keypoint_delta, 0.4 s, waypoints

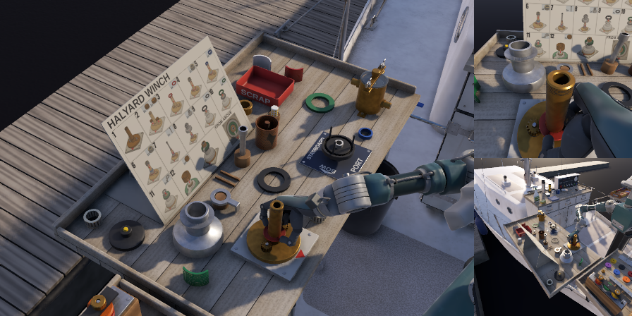R 96 1051 793, -42 84 -33, -63 -1 78, 28, tips 17 18 107, 16 77 108, 6 45 62, -10 43 56, -22 42 51. Base. Camera 1094, 1 71 71, 100 -1 0

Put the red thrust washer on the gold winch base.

R499501499497500504503500497t499500500i500499500m500500500r500499500l500500500
